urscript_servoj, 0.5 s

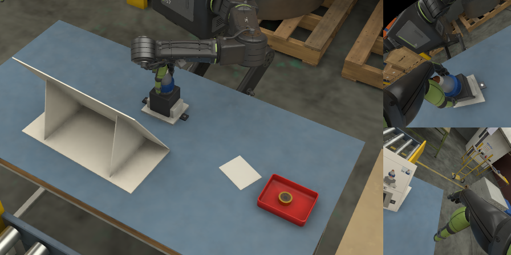R joints 120 28 -78 66 -99 95 -144, 581 -180 1191, 0 0 -100, 100 0 0, 96, tips 15 -12 123, 21 106 124, 4 106 125, -13 107 122, -28 104 102. L joints 111 48 -103 90 139 -107 -108, 391 237 979, 0 0 -100, 90 43 0, 64, tips 15 -7 124, 24 -86 126, 6 -86 125, -10 -41 62, -22 -40 56. Torso joints 319. Base. Camera 1202 1122 2069, -50 -46 -73, -70 71 2
servoj([2.0869, 0.4919, -1.3663, 1.1454, -1.7348, 1.6533, -2.5057]) # right
rq_move(0) # right
set_thumb([0.015, -0.012, 0.123]) # right
set_index([0.021, 0.106, 0.124]) # right
set_middle([0.004, 0.106, 0.125]) # right
set_ring([-0.013, 0.107, 0.122]) # right
set_little([-0.028, 0.104, 0.102]) # right
servoj([1.9375, 0.8444, -1.7925, 1.5651, 2.4207, -1.8617, -1.8852]) # left
rq_move(85) # left
set_thumb([0.015, -0.007, 0.124]) # left
set_index([0.024, -0.086, 0.126]) # left
set_middle([0.006, -0.086, 0.125]) # left
set_ring([-0.010, -0.041, 0.062]) # left
set_little([-0.022, -0.040, 0.056]) # left
set_torso([0.319])
set_base([0.000, 0.000, 0.0000])

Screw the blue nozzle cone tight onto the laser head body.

servoj([2.0870, 0.4918, -1.3662, 1.1440, -1.7347, 1.6532, -2.5066]) # right
servoj([2.0881, 1.1627, -1.8963, 1.8327, 2.3426, -1.3135, -1.0393]) # left
rq_move(86) # left
set_thumb([0.015, -0.007, 0.125]) # left
set_middle([0.006, -0.085, 0.125]) # left
set_ring([-0.010, -0.041, 0.065]) # left
set_little([-0.021, -0.040, 0.059]) # left
set_base([0.000, 0.000, -0.0002])
